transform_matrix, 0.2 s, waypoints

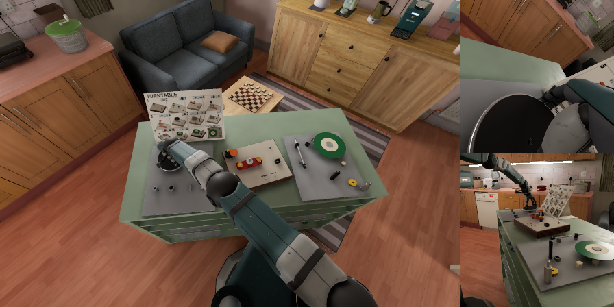R 263 751 55, 2 0 -100, 25 97 0, 96, tips 15 -16 119, 21 108 122, 4 109 123. Base. Head 32 58. Camera -2 209 904, 45 28 -85, 53 -85 0
matrix: -0.969 0.247 0.025 0.263 0.247 0.969 -0.005 0.751 -0.025 0.001 -1.000 0.055; gripper: 0.096; thumb: 0.015 -0.016 0.119; index: 0.021 0.108 0.122; middle: 0.004 0.109 0.123
base: 0.000 0.000 0.000
head: 0.558 1.012

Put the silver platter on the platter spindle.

matrix: -0.969 0.247 0.026 0.263 0.247 0.969 0.000 0.750 -0.025 0.006 -1.000 0.049; gripper: 0.091; thumb: 0.016 -0.005 0.123; index: 0.021 0.097 0.126; middle: 0.004 0.102 0.125
head: 0.561 1.012
